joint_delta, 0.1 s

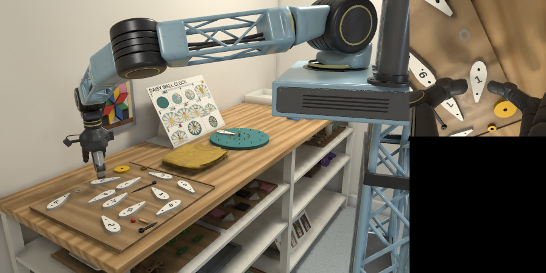R joints -40 92 -66 79 87 65 5, 827 50 47, 2 -2 -100, 72 -70 3, 32, tips 0 -29 157, 30 125 157, 0 26 161, -30 124 157. Torso joints 743. Base. Camera 4 1023 583, 37 -87 -32, -93 -38 -3

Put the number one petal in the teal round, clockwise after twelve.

R500500501500501499498501t500499501i500499500m500501500r500500500 B500500500
